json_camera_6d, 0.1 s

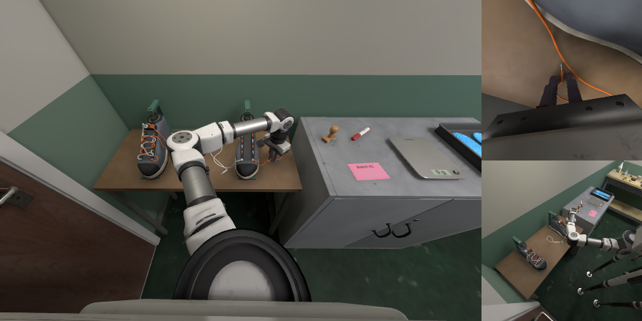R 155 -14 771, 0 62 78, -62 -61 49, 18. Base. Camera 604, 0 -63 -77
{"arm": {"position": [0.155, -0.014, 0.771], "rotation": [-0.781, 0.489, -0.387, -0.624, -0.612, 0.485], "gripper": 0.018}, "base": [0.000, 0.000, 0.000]}

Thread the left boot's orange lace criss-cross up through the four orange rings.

{"arm": {"position": [0.154, -0.011, 0.775], "rotation": [-0.782, 0.487, -0.389, -0.623, -0.612, 0.486], "gripper": 0.000}, "base": [0.000, 0.000, 0.000]}
